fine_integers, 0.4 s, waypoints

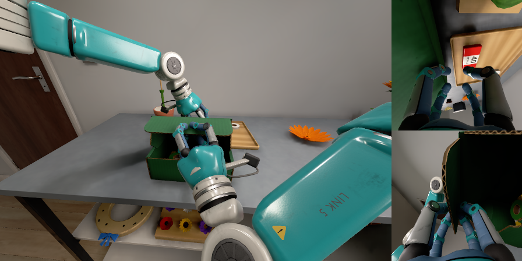R 417 65 171, 86 42 28, -9 67 -73, 4, tips 0 -12 121, 6 0 122, 0 6 122, -12 0 121. L 591 60 98, 18 -40 -90, 72 67 -16, 36, tips 0 25 123, 23 0 123, 0 -25 123, -24 0 123. Base. Head 8 27. Camera 167 13 302, 88 13 -46, 15 -99 0
41701,6519,17116,-7949,10177,-3560,378,0,-1159,12134,625,0,12210,0,560,12233,-1236,0,12137,59145,6047,9803,10606,25632,-4446,3621,0,2490,12277,2343,0,12299,0,-2472,12307,-2437,0,12269,0,0,0,1476,4788

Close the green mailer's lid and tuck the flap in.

43423,6627,15148,-8861,9361,-4928,0,0,-852,11988,-229,0,11714,0,-284,11740,-758,-150,11874,59005,6018,9592,10586,25668,-4466,3665,0,2477,12257,3112,0,12475,0,-2472,12303,-2454,0,12258,1,1,-2,1461,4790
